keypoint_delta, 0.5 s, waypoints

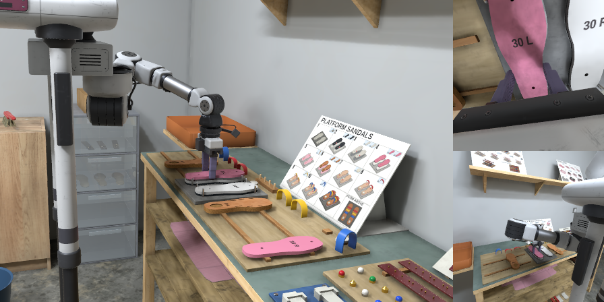R -33 452 1489, 1 100 1, 40 0 -92, 52. Base. Camera 508, 1 25 97, 100 -6 0

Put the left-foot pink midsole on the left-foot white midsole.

R501505501493500508504499487 B499500500
